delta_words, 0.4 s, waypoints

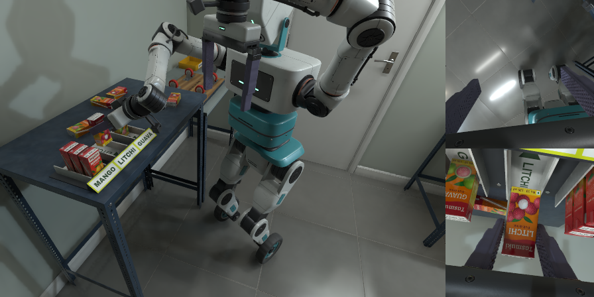R -372 456 678, -78 57 27, -33 1 -95, 49. L 24 261 559, 0 100 0, -66 0 75, 128. Base. Camera 573, 4 61 79, 100 -6 0

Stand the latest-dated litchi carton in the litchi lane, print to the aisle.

R left 9 down 19 away 3 tipaway 2 tipleft 4 close 2 L right 0 B500500500
